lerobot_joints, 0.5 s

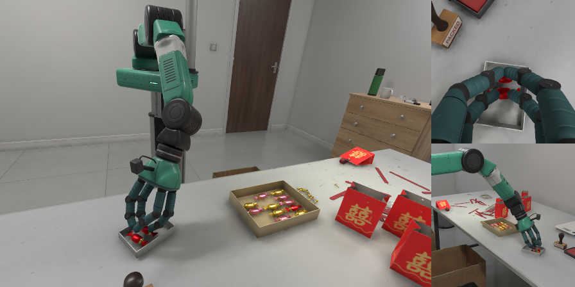R joints -45 78 60 128 -33 7, 629 412 42, 52 -9 -85, -17 -99 0, 0, tips 18 -5 146, 18 8 146, -18 13 148, -18 -13 147. Torso joints 826. Camera 907 662 393, -87 -31 -39, -36 93 8
{"j1.pos": -44.7, "j2.pos": 78.4, "j3.pos": 60.0, "j4.pos": 128.1, "j5.pos": -32.8, "j6.pos": 6.7, "grip.pos": 0, "thumb_x.pos": 18.4, "thumb_y.pos": -5.0, "thumb_z.pos": 146.2, "index_x.pos": 18.4, "index_y.pos": 8.0, "index_z.pos": 145.8, "middle_x.pos": -18.4, "middle_y.pos": 13.4, "middle_z.pos": 147.6, "ring_x.pos": -18.4, "ring_y.pos": -12.9, "ring_z.pos": 147.3, "t1.pos": 825.6}

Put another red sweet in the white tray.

{"j1.pos": -44.6, "j2.pos": 79.1, "j3.pos": 59.4, "j4.pos": 128.0, "j5.pos": -32.7, "j6.pos": 6.9, "grip.pos": 0, "thumb_x.pos": 18.4, "thumb_y.pos": -2.6, "thumb_z.pos": 145.3, "index_x.pos": 18.4, "index_y.pos": 4.5, "index_z.pos": 144.3, "middle_x.pos": -18.4, "middle_y.pos": 5.6, "middle_z.pos": 144.8, "ring_x.pos": -18.4, "ring_y.pos": -5.4, "ring_z.pos": 144.3, "t1.pos": 825.6}
